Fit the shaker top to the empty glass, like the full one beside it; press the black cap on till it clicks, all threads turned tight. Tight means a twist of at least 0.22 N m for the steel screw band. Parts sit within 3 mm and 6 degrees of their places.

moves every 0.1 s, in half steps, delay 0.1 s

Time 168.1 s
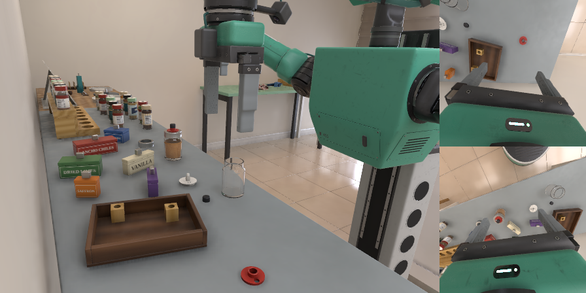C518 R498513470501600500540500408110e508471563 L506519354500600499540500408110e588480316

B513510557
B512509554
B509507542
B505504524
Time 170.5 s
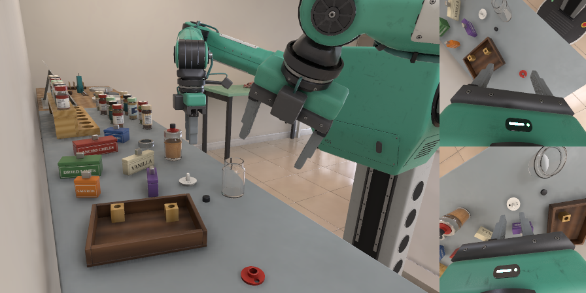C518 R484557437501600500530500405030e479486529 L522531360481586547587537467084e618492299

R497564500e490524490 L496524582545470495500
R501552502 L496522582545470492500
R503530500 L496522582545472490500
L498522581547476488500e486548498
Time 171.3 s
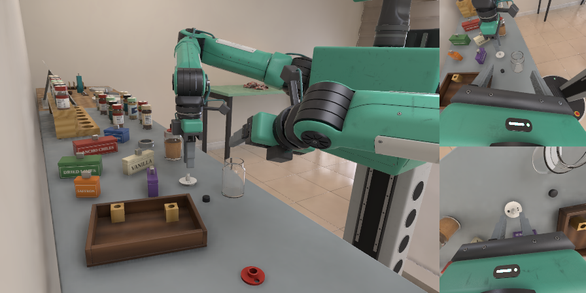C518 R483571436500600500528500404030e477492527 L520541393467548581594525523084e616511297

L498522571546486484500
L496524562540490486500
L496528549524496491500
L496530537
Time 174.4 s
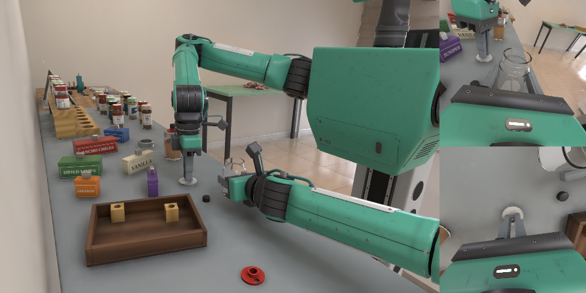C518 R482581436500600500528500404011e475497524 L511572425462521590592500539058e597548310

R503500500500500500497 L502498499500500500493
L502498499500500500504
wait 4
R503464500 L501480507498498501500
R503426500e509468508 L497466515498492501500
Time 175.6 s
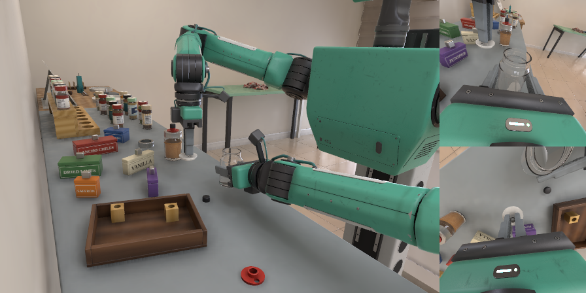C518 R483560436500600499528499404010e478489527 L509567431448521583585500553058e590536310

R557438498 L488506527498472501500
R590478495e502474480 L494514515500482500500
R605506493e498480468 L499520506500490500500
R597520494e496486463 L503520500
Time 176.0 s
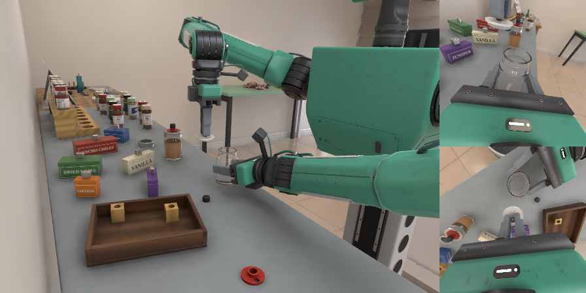C518 R496549436500600500528500404010e480483527 L506569436435521573574500567058e578524317

R569528496 L503514500
R537530499
R516518500
R506506501
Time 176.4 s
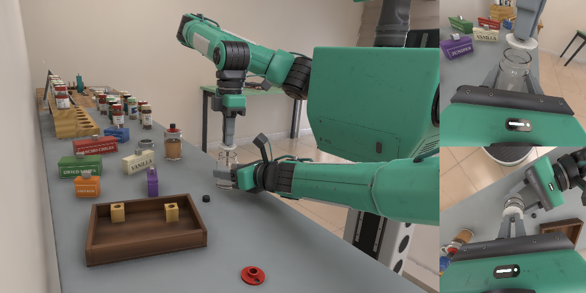C518 R509555435500600500528500404010e479481521 L506572436434521572574500568058e577527317

hold
hold
R502500496
R501502492
R502508493
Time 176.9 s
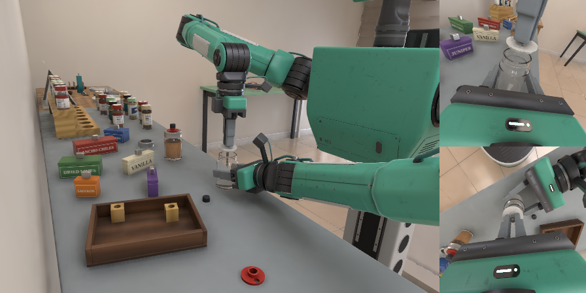C518 R509555435500600500528500404010e479481521 L506572436434521572574500568058e577527317

R503514498
R503516500
R503516500
R503516500
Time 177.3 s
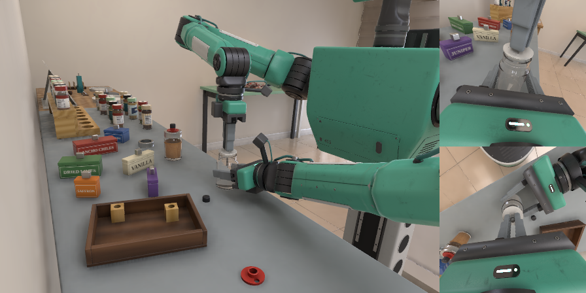C518 R509558434500600500528500404011e478483519 L506572436434521572574500568058e577527317

R503520500
R501524502
R501528502502500499505
hold
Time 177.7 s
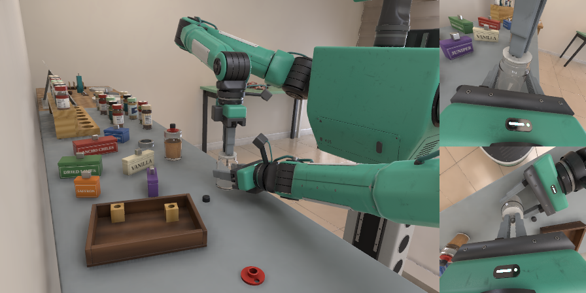C518 R509561434500600499528499404012e477484518 L506572436434521572573499568058e578527317

hold
R501510502500500500500
R502496503e503494500
R502494503
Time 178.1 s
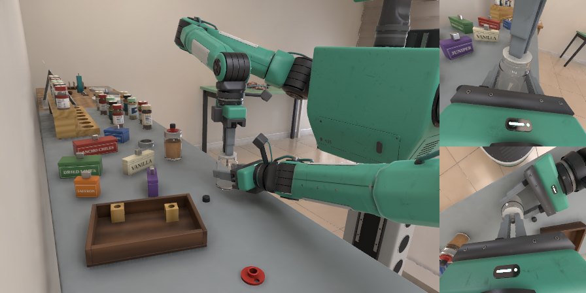C518 R509561434500600500528500404011e477484518 L506572436434521572573499568058e578527317

hold
R503494500
hold
R503494500500500500512
L503500500
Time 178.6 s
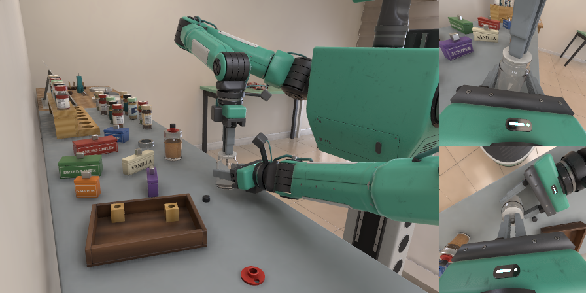C518 R509561434500600500528500404011e478483518 L506572436434521572574500568058e577527318

hold
hold
R502496499500500500540
R497474505500502500540
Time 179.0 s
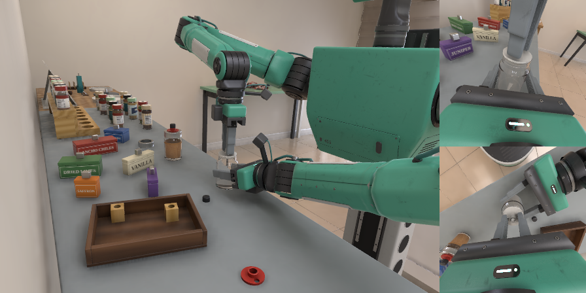C518 R509560434500600500528500404023e478483519 L506572436434521572574500568058e577527318

R488452517500504500532
R467452539500508500500
R446466561501512502500e523512584
R435480575501514502500e529526594
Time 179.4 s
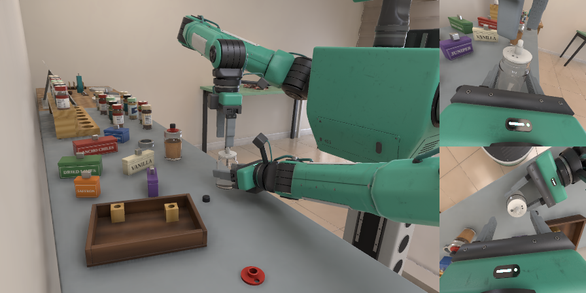C518 R505552438500600500525500403076e480483526 L506572436434521572574500568058e577527318

R431490578500514500500e532536592
R430496579500516500500
R430496579503516500500
R430496579501516502500
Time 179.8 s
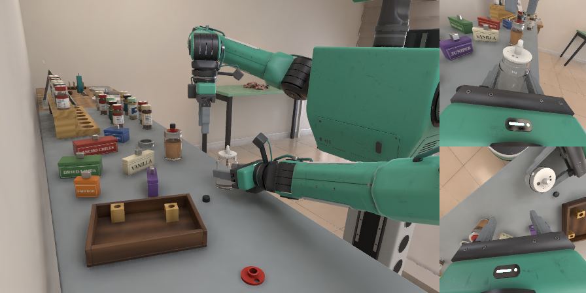C518 R492550452500600499516499401076e487490547 L506572436434521572574500568058e577527317

R430496579501516502500
R430494579501516502500e535536554
R430494579501516502500e533530545
R430494579501516502500e531528539
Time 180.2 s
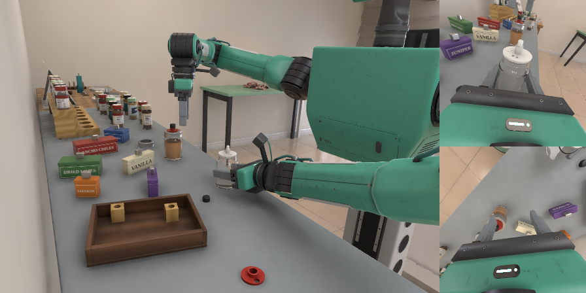C518 R474549472500600500502500400076e495500562 L506572436434521572574500568058e578527317

R430496579501516502500
R430504576501516502500
R432514575501516502500
R436532571501514502500
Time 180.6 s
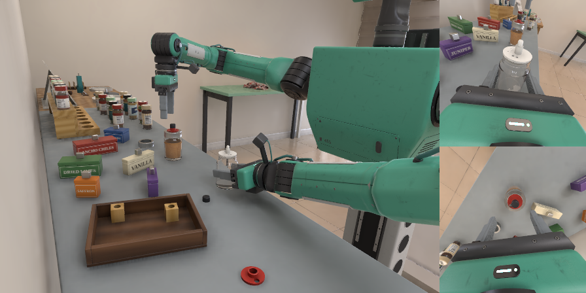C518 R458549489500600499491499400076e502507570 L506572436434521572574500568058e578527317

R440550566501514502500
R441558564501514502500
R443558563501514502500
R446556561501512502500
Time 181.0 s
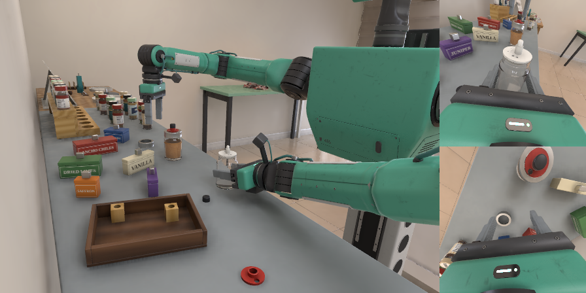C518 R446558502501600500481500402076e505512574 L506572436434521572574500568058e578527317

R451556554501510502500
R469552535501508502500
R488544514
R500524503
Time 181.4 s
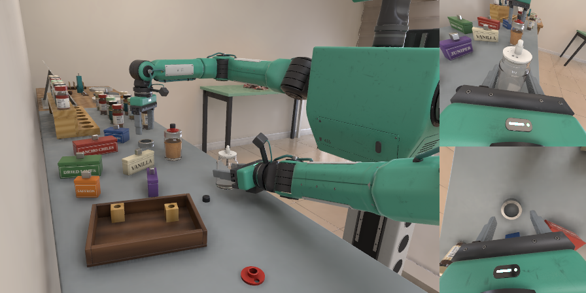C518 R434572515501600500472500404076e506513574 L506572437434521572574500568058e578527317

R502506499
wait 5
R504496499
hold
hold
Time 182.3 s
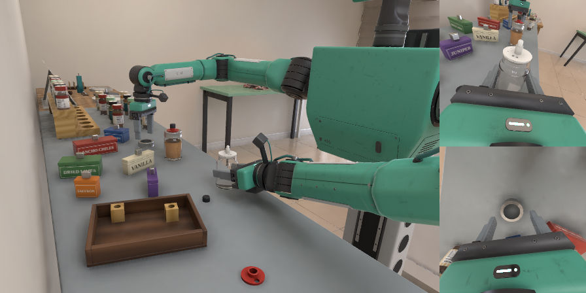C518 R434575515500600501472500404076e506513574 L506572437434521572574500568058e578527317

hold
R506516501
R508532501
R508536501
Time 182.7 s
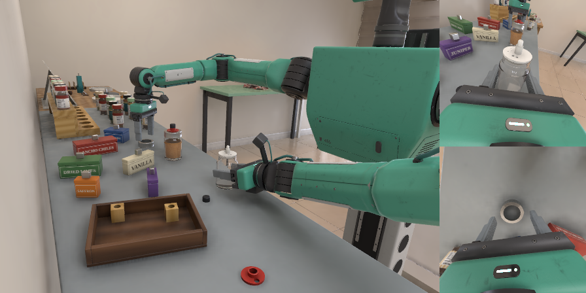C518 R434578515500600501472501404076e506514574 L506572436434521572574500568058e578527317

R504530499
R503518498
R502504499
hold
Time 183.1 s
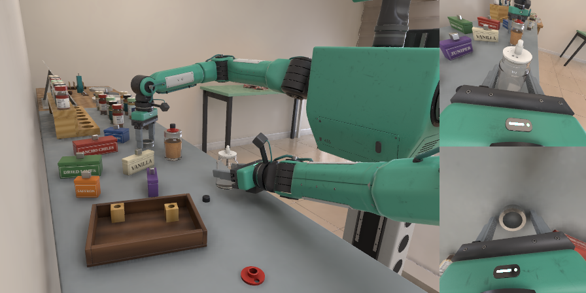C518 R435584515500600501472501404076e506514574 L506572437434521572574500568058e578527317

R503496500500500500475
R503498500
hold
hold
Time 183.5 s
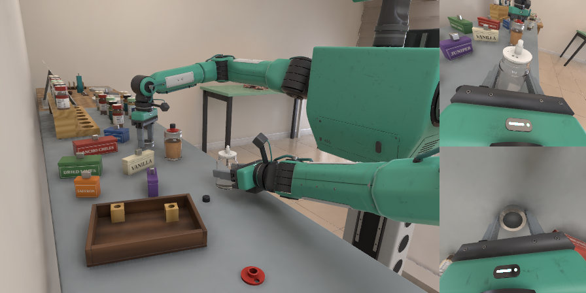C518 R435584515500600501472501404057e506514574 L506572437434521572574500568058e578527317

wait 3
R503472498
R508444494498498501500
R521428481500488500500
R534424465500478500500
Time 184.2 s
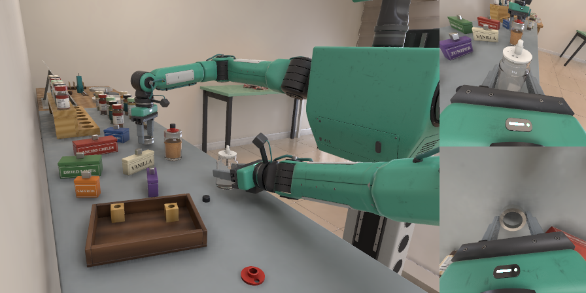C518 R435578515500600500472500404057e507514575 L506572437434521572574500568058e578527317

R545422451500470500500
R555422444500464500500
R557422440502464499500
R557426440502464499500
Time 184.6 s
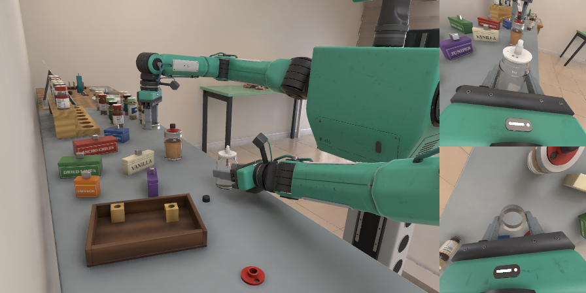C518 R444562505499600500493500400057e506513575 L506572437434521572574500568058e578527317

R560438434500460500500
R566452429499456498500
R570472424500454497500e473470473
R573490419500452500500e471468470
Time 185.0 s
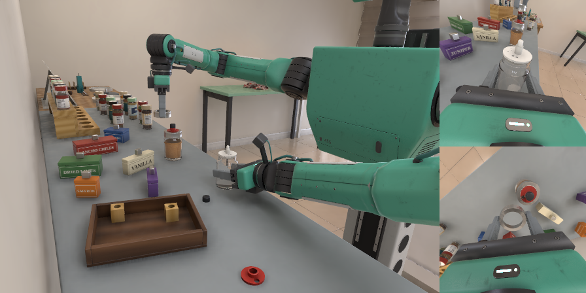C518 R455550493499600500519500402057e502509571 L506572437434521572574500568058e578527317

R575496417500450500500e466468461
R578500418499448498500e464468455
R576502416499450498500e460466447
R576504416500450500500e457464440
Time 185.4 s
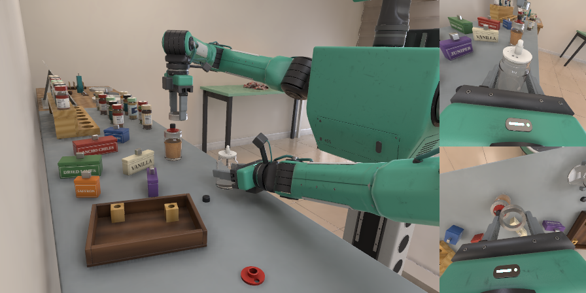C518 R473548474500600501558500418057e496502563 L506572437434521572574500568058e578527317

R576506416500450500500e455464431
R576506416499450498500e456464422
R575506417499450498500e457468417
R575506417499450498500e459466407
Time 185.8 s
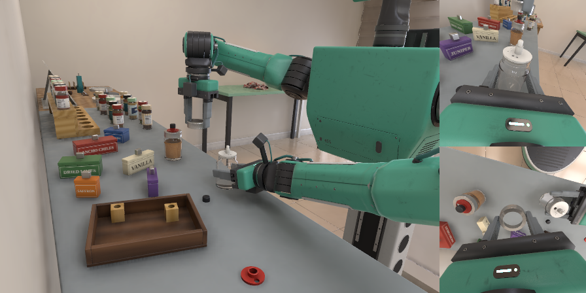C518 R487549458500600501581501441057e486494548 L506572437434521572574500568058e577527317

R575506417499450498500e462470397
R573508421498452501500e468474395
R555516441498466501500e476486419
R533526464499480498500e485500446
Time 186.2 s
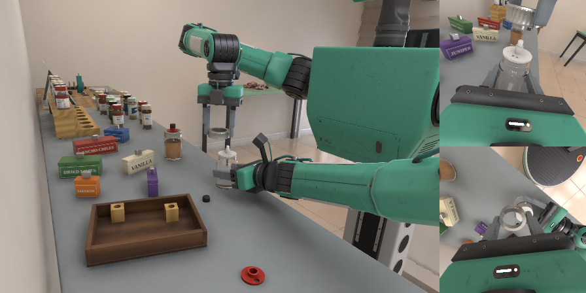C518 R504551439500600501598501480057e479487527 L506572437434521572574500568058e577527318

R515534483499490498500
R506534495
R503520500
R503506500
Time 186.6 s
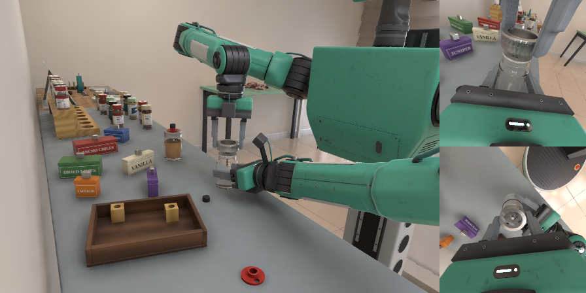C518 R509557434500600500599500489057e476488519 L506572436434521572574500568058e577527318

hold
hold
R502502499
R502506499
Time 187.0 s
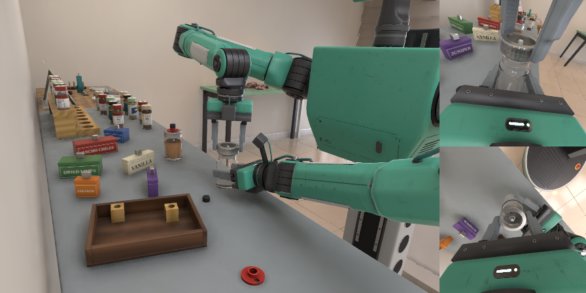C518 R509559434500600500599500489057e476489519 L506572436434521572574500568058e577527318

R503516500
R503522500500506500500
R503516500500540500500
R502504499500576500500e500494497
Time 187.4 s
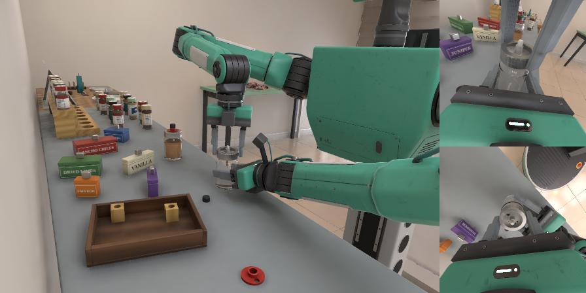C518 R509562434500600500599500484057e475491519 L506572436434521572574499568058e577527318

R502502499500598500500
R502502499500608500500e502488496
R502502499500612500500
R502502499500612500500e502490496
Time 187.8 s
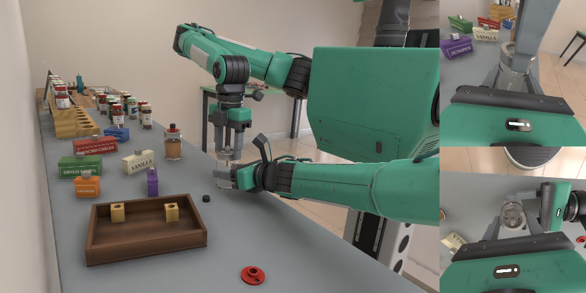C518 R509562434500600500563500422057e476489518 L506572436434521572574499568058e577527317

R502502499500612500500
R502502499500612500500e502488496
R502502499497612500500
R502502499498614501500e502488496
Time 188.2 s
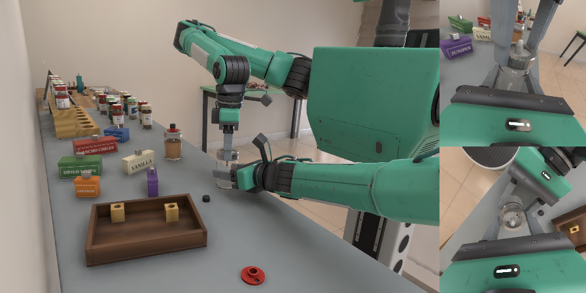C518 R509563434500600500485500401057e476486518 L506572436434521572574499568058e577527317

R502502499500614500500
R502502499499612498500e505488496
R502502499497612500500
R502502499498612501500
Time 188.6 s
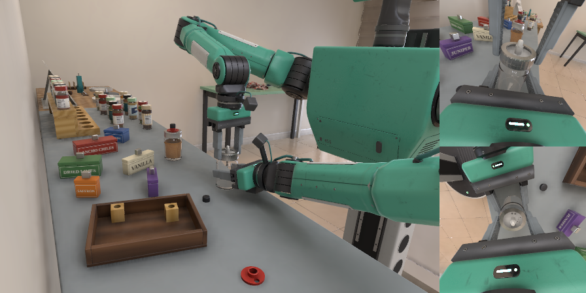C518 R509563434500600500416501445057e477483517 L506572436434521572574499568058e577527317

R502502499500612500500e504486492
R502502499500614500500
R502502499500614500500e504484492
R502502499500612500500
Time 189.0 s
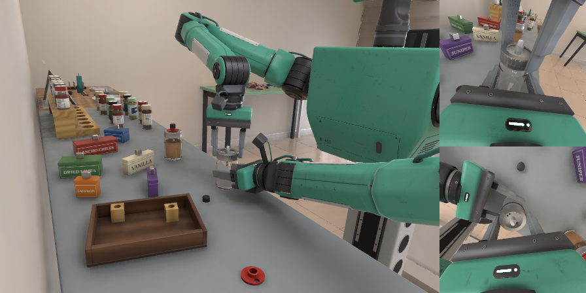C518 R509563434500600500401500515057e478480517 L506572436434521572574499568058e577527317

R502502499500612500500e505484491
R502502499500612500500
R502502499500612500500e505484493
R502502499500612500500
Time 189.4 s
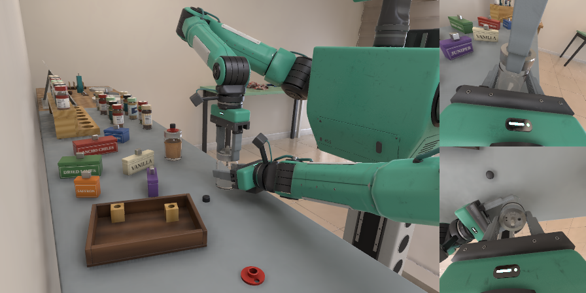C518 R509563434500600500453500588057e480477516 L506572436434521572574499568058e577527317

R502502499500606500500e507482492
R502502499500594500500
R502502499500558500500
hold
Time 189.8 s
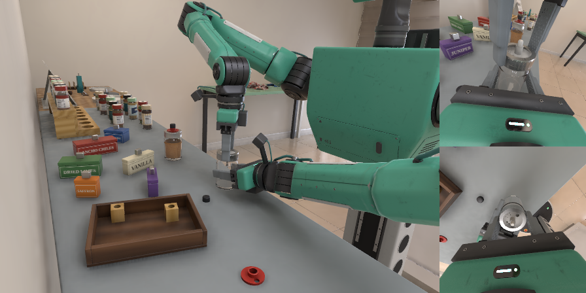C518 R509563434500600501523499597057e481473515 L506572436434521572574499568058e577527317

hold
hold
R502502499500502500512
hold
hold
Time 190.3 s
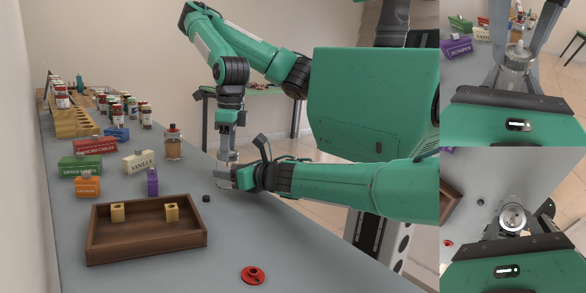C518 R509563434500600501527499596058e481472515 L506572436434521572574499568058e577527317

hold
R503498500498478501500
R503498500498440501500
R503498500500412500500e492514503
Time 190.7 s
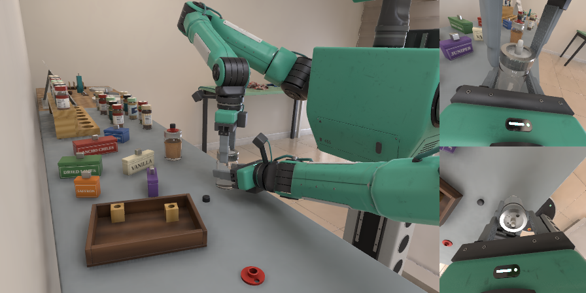C518 R509564434500600500525500597069e481473515 L506572436434521572574500568058e577527318

R503496500500396500500
R503498500501390502500
R503500500501388502500e491518502
R503498500500390500500
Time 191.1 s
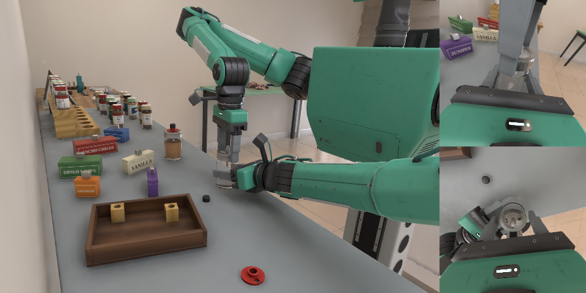C518 R509563434500600500450500587069e479477516 L506572436434521572574500568058e577527318

R503498500500390500500e494514502
R502498499500390500500
R503498500500388500500
R503498500500388500500e496516501
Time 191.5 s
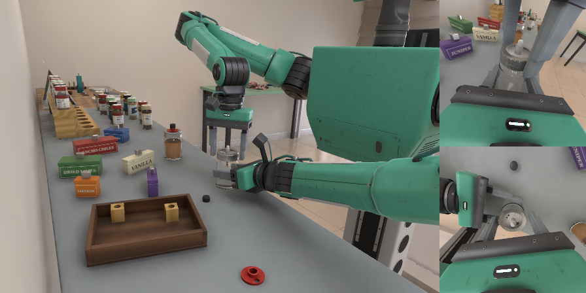C518 R509563434500600500402500522069e478480517 L506572436434521572574500568058e577527318

R503498500500390500500
R502498499498390501500e497512500
R503498500498388501500
R503498500501388502500
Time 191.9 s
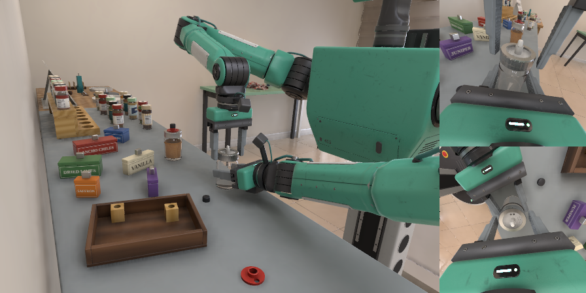C518 R509563434500600500418500442069e477483517 L506572436434521572574500568058e577527318

R503498500501390502500e494514499
R503498500500390500500
R503498500500388500500e497512500
R503500500501388502500
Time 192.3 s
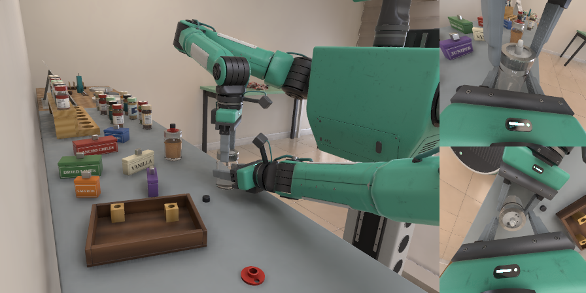C518 R509563434500600500488500401069e476487518 L506572436434521572574500568058e577527318

R502498499501390502500e496510498
R502498499500390500500
R503498500500388500500e497512500
R501498502500392500500
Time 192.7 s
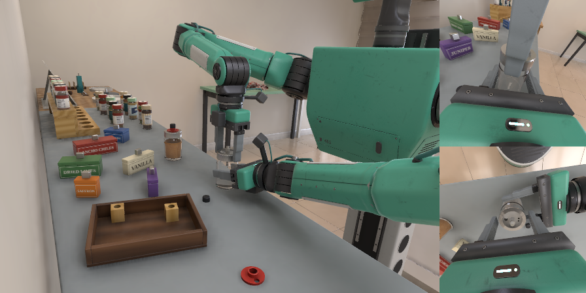C518 R509563434500600500565500424069e476489518 L506572436434521572574500568058e577527318

R503496500501400502500
R503498500501424502500e498506497
R503500500500464500500
hold
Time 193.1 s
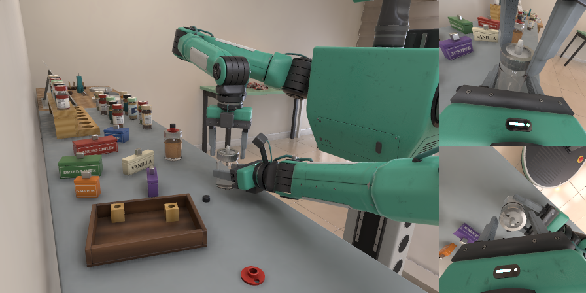C518 R509563434500600500598500481069e475491518 L506572436434521572574500568058e577527318

R503498500500500500500
R503498500500500500482
hold
hold
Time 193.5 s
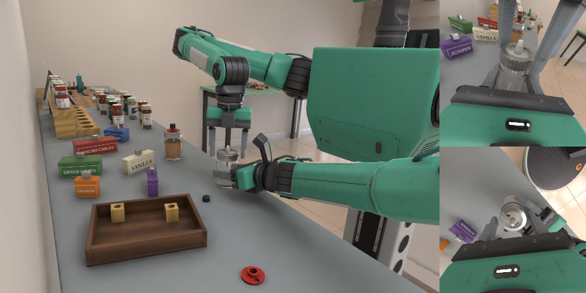C518 R509563434500600500599500490065e475491519 L506572436434521572574500568058e577527318

hold
R502500499500522500500
R502500499500558500500
R502502499500588500500e501492494
